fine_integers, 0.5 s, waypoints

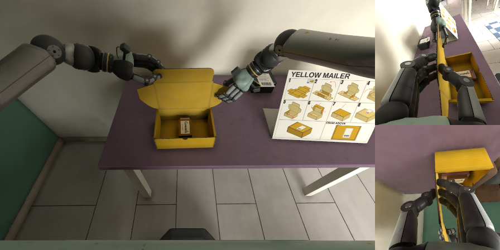R 672 -144 162, 0 63 -78, -100 -2 -1, 0, tips 0 -8 144, 23 7 146, 0 7 147, -23 8 146. L 643 107 293, 17 -91 -37, -92 -1 -40, 0, tips 0 9 145, 23 -10 148, 0 -7 146, -23 -4 145. Base. Head 0 52. Camera 131 1 656, 61 0 -79, 0 -100 0
67219,-14354,16235,-18490,18030,6433,0,0,-828,14400,2303,662,14558,0,726,14673,-2303,841,14633,64350,10678,29275,13751,-17760,13610,0,0,868,14468,2303,-953,14767,0,-705,14636,-2303,-445,14532,0,0,0,2,9086

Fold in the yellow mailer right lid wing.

67276,-14401,16290,-18447,18056,6418,0,0,389,13754,2303,92,14323,0,-224,14287,-2303,-33,14265,62635,10663,27987,11750,-20244,17111,0,0,-606,13694,2303,547,14167,0,46,14334,-2303,-145,14432,0,0,-1,6,9086
